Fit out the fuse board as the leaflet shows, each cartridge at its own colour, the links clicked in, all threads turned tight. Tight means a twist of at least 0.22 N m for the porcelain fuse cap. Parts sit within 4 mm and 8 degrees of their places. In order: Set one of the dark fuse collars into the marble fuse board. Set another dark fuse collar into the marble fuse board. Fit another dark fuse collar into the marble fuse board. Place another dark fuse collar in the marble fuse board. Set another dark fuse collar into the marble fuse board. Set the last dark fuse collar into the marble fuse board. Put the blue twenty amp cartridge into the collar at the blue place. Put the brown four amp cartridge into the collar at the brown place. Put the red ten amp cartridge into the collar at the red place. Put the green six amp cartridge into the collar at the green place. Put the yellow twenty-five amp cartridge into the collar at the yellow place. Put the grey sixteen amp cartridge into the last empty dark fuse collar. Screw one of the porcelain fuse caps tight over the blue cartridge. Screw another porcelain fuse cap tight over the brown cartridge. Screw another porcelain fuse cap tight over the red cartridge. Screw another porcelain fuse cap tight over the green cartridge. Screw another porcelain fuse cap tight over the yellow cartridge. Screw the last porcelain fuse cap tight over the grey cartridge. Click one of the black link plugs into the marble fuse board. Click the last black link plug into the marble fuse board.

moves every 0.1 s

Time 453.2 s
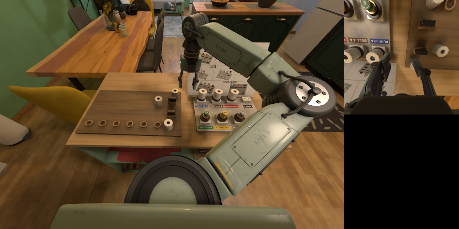C553 R520594370500600500400500498056e573550298 E501553

R464503498499448500500
R464503498500449500500e486497517
R464503499500449500500e486496516
R463504498500449500500e484501519
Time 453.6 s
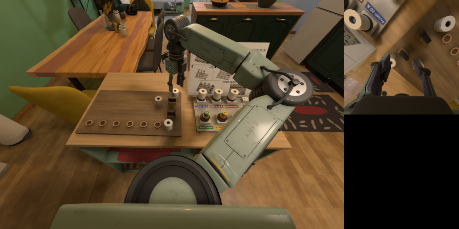C553 R503596370501600500434500425056e567550306 E501553

R459507498499452501500
R454511498500455501500
R458516498500468500500
R466520498500482500500
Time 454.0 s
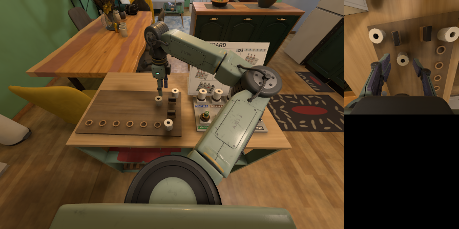C553 R486601369501600500483500401056e559554316 E501553

R479521499500493500500
R488519500
R495515500
R498509500
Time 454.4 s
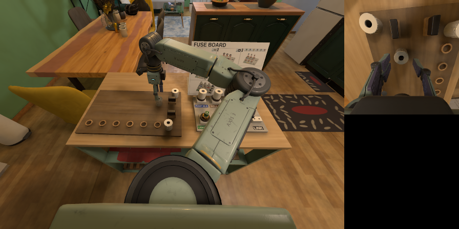C553 R481608369501600500487500401056e556557320 E501553

R500505500
R500502500
R500501500
hold
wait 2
